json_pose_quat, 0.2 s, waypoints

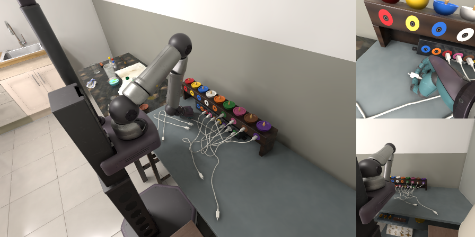R 443 194 -3, 7 45 -89, 99 -16 0, 2, tips 18 34 106, 18 59 108, 7 44 74, -10 40 66, -21 39 59. Base. Camera -40 -634 801, 35 67 -65, 82 -55 -13
{"arm": {"position": [0.443, 0.194, -0.003], "rotation": [0.153, -0.740, -0.631, -0.178], "gripper": 0.002, "thumb": [0.018, 0.034, 0.106], "index": [0.018, 0.059, 0.108], "middle": [0.007, 0.044, 0.074], "ring": [-0.010, 0.040, 0.066], "little": [-0.021, 0.039, 0.059]}, "base": [0.000, 0.000, 0.000]}

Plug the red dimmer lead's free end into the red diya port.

{"arm": {"position": [0.443, 0.195, -0.003], "rotation": [0.153, -0.740, -0.631, -0.177], "gripper": 0.000, "thumb": [0.021, 0.058, 0.090], "index": [0.023, 0.036, 0.091], "middle": [0.007, 0.044, 0.071], "ring": [-0.010, 0.040, 0.063], "little": [-0.021, 0.039, 0.056]}}
